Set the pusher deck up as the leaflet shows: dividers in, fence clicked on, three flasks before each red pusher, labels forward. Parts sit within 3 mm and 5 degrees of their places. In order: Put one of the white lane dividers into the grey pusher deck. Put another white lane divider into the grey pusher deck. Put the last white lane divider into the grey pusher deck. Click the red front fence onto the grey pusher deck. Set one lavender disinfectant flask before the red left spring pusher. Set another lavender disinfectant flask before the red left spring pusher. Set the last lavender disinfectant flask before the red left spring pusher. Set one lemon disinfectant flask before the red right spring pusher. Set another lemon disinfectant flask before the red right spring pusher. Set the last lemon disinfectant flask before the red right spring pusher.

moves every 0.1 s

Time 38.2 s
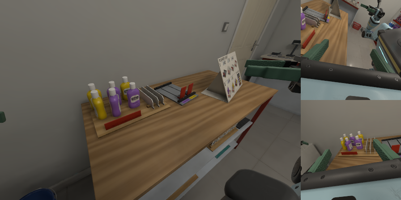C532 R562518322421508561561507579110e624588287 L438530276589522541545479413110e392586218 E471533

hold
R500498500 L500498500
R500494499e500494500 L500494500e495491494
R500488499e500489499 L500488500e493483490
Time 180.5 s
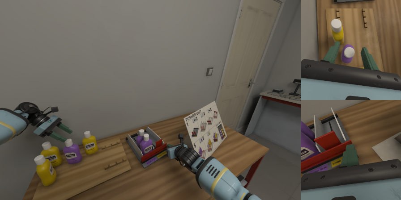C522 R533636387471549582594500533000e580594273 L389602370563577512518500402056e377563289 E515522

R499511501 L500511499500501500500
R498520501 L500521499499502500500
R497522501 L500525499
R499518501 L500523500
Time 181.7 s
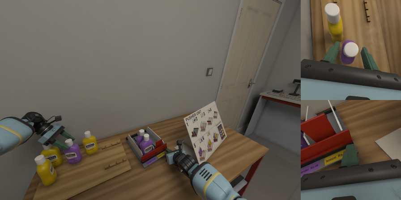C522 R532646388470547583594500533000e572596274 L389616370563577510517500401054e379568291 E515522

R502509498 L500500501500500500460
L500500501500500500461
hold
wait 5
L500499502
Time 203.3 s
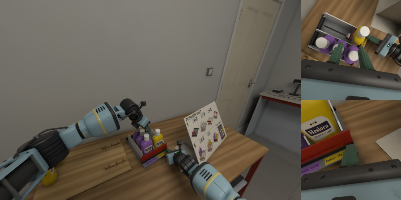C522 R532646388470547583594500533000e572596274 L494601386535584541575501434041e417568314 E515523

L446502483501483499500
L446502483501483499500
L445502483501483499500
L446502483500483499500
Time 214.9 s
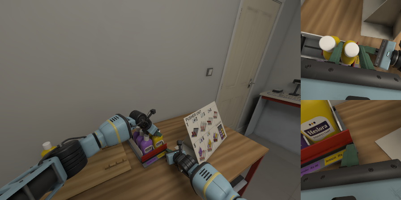C522 R532647388470547583594500533000e572596274 L515614393553576538558501418040e434578315 E515523

hold
L500498501
L500486500499500500500
L497474500
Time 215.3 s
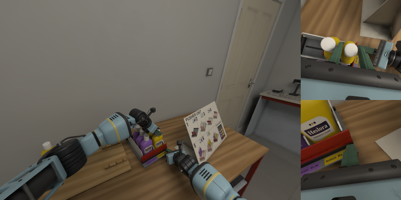C522 R532647388470547583594500533000e572596274 L515612393553576538558501418040e433577315 E515523

L482472497
L465477494499501500500
L452485493
L448493493499502500516
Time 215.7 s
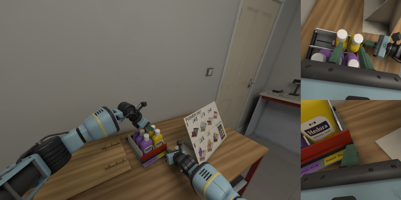C522 R532647388470547583594500533000e572596274 L502602390553576537557500418040e421573314 E515522

L446499492
L447501491
L446502491499502500500
L446502492
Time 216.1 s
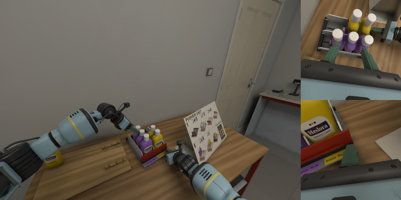C522 R532647388470547583594500533000e572596274 L479601386554576536555500417056e402574307 E515523

L446502492
L446502492500501500500
L446502492500502500500
L446501492
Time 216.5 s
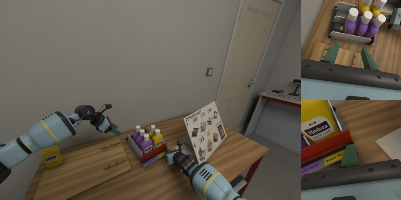C522 R532647388470547583594500533000e572596274 L452601381555576535553500415056e387573297 E515522

L447502492499501500500
L446502492499501501500
L446501492
L447501492499502500500
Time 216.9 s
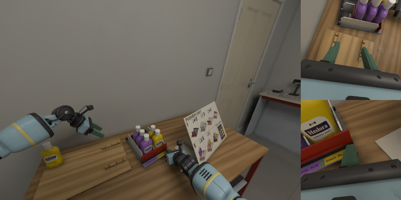C522 R532647388470547583594500533000e572596274 L429602377555576534552500415056e376569287 E515523

L446502492
L446502492500501500500
L445501492500501500500
L446501492
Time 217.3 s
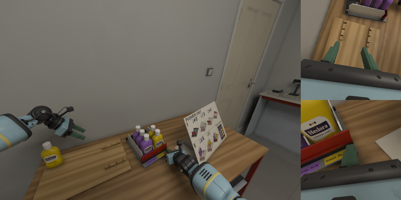C522 R532647388470547583594500533000e572596274 L406602373556576532550500413056e370566280 E515523

L446502492499501501500
L446502491499502501500
L447502491
L447502492500501500500
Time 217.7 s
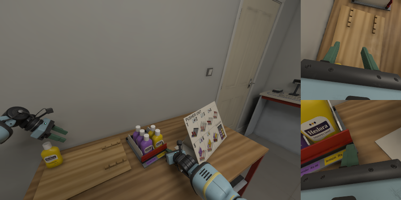C522 R532647388470547583594500533000e572596274 L386602369557576531548499412056e367564277 E515523

L447501493
L450501493500501501500
L461501494499501501500
L474501496
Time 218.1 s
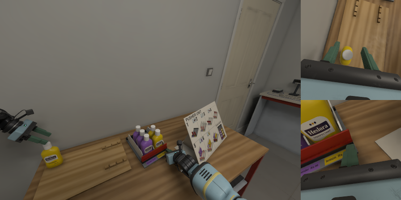C522 R532647388470547583594500533000e572596274 L364602366557576530547500412056e370563281 E515522

L488501499
hold
L500501502
hold
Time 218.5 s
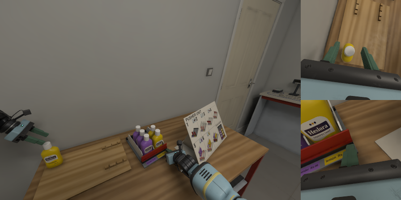C522 R532647388470547583594500533000e572596274 L362602365557577530547500412056e372563284 E515522

hold
L502513501500501500500
L503524501
L503527501500501500500
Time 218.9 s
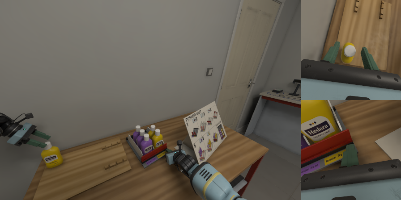C522 R532647388470547583594500533000e572596274 L363609365557576529546500411056e373565284 E515522

L501524501
L501519501
L500514501
L500508501
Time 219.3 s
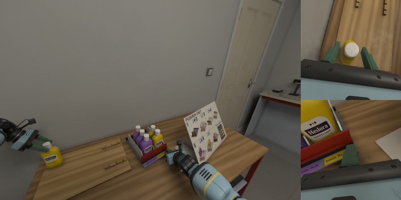C522 R532647388470547583594500533000e572596274 L363616365557576530546500411056e374568285 E515523

hold
hold
L501501501500501501460
L500501501500500501460
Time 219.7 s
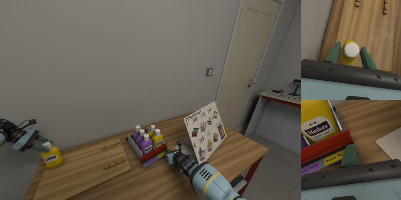C522 R532647388470547583594500533000e572596274 L363616365557577529545500411044e374568285 E515522

L500501501500500500460
L500500501500500500463
hold
hold
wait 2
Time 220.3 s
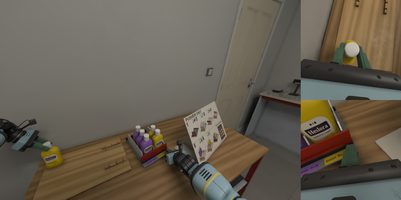C522 R532647388470547583594500533000e572596274 L363616365557577529546500411031e374568285 E515523

hold
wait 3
L507485499
L515472495
L523466490500499500500
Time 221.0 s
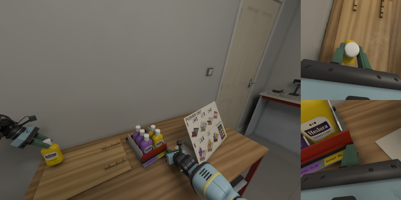C522 R532647388470547583594500533000e572596274 L367609364556577529546500411031e370566279 E515523

L530467488500499499500
L536468486
L541470485500500499500
L547474484500499499500
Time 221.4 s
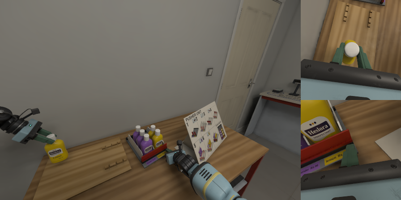C522 R532647388470547583594500533000e572596274 L383596358556577530547500412031e362556266 E515523

L551480483
L552487483500499499500
L553490484e497487489
L554492484e498494492
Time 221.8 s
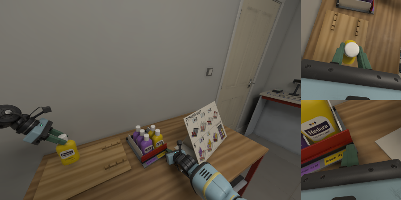C522 R532647388470547583594500533000e572596274 L406590350556577531548500412031e359546258 E515523

L554492485500499499500
L554493485
L555493486
L556492489500499500500
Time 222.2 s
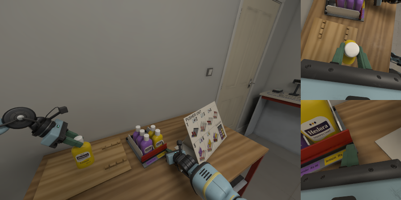C522 R532647388470547583594500533000e572596274 L429588344556577532549500413031e359547259 E515523

L557492492
L556491496500499499500
L557491500e521536541
L557491503
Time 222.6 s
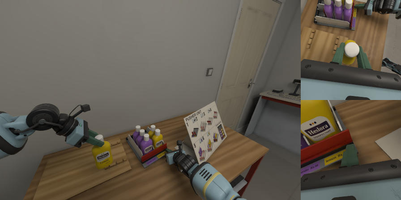C522 R532647388470547583594500533000e572596274 L453584342555577533550501414031e365561273 E515522

L557492505500499499500
L556492508
L555491512500499499500
L553491516500499499500
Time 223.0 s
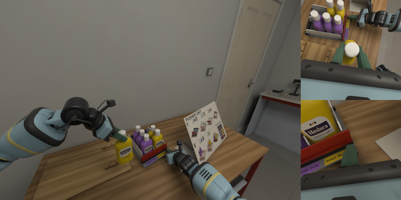C522 R532647388470547583594500533000e572596274 L473581345555576533552500414031e382572293 E515522

L552491521500498500500
L550491526500498500500
L548491530
L545494533500499499500
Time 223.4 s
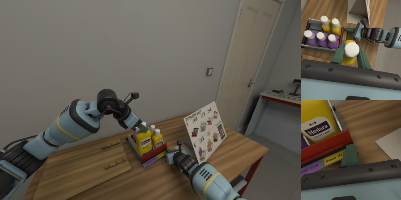C522 R532647388470547583594500533000e572596274 L497576357554576534554500416031e404573308 E515523

L543498534501498500500
L541506535
L539516535
L534528533500499499500
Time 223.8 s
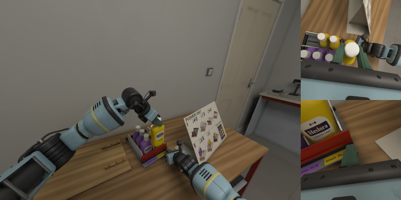C522 R532647388470547583594500533000e572596274 L513579370554577535555500416031e424571315 E515522

L528537529
L520537523500499500500
L512529517
L506518510
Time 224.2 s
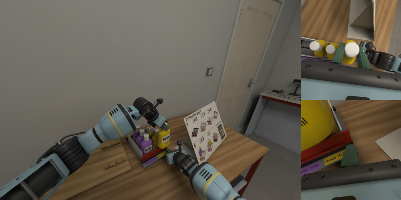C522 R532647388470547583594500533000e572596274 L523594380554576536556500417031e435575316 E515523

hold
hold
hold
L499501502
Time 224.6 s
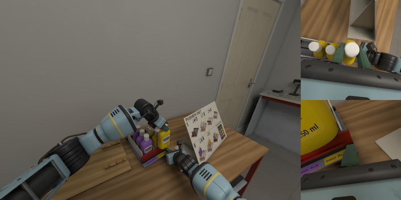C522 R532647388470547583594500533000e572596274 L523595380554576536556500417031e436576315 E515523

L499501502500499500500
L498503503
L497506504500499501500
L494508508
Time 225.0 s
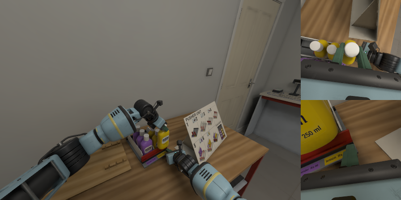C522 R532647388470547583594500533000e572596274 L522596382552577537557500418031e436576315 E515523

L492508512
L488507517
L486507520500499501500
L484506523
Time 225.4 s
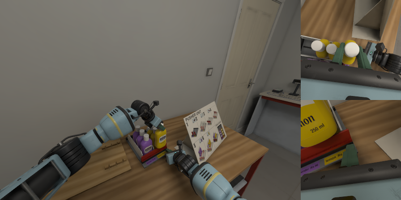C522 R532647388470547583594500533000e572596274 L518599388554577534557497418031e436576316 E515522

L484507524
L484507523
L486506520
L490503514
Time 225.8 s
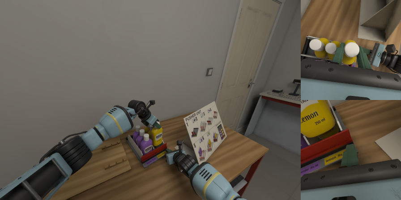C522 R532647388470547583594500533000e572596274 L513601395554577534557497418031e437574316 E515523

hold
hold
L497503505
L498510504
L499519503504500503500
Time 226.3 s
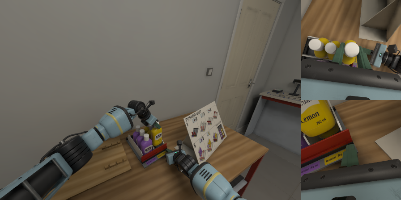C522 R532647388470547583594500533000e572596274 L513602395553577535557497418031e438575316 E515523

L498526503
L497528504
L498523502
L501515499502500502500
